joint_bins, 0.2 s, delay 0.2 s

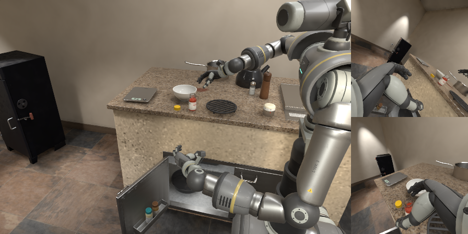R joints 49 83 -68 124 18 -56 141, 517 -356 1103, 60 36 -71, 52 -85 1, 64, tips 12 1 104, 20 78 106, 5 77 105, -8 34 55, -18 33 50. L joints 6 25 -16 92 102 -45 3, 486 75 978, -12 -97 -21, -99 12 0, 63, tips 13 -1 105, 20 -77 105, 6 -77 106, -9 -34 56, -18 -33 50. Torso joints 351. Camera 305 885 1589, 24 -84 -48, -96 -27 -1

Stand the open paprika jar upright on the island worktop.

128 128 128 128 128 128 128 203 128 128 128 128 128 128 128 128 128 128 128 128 128 128 128 128 128 128 128 128 128 128 198 128 128 128 128 128 128 128 128 128 128 128 128 128 128 128 128
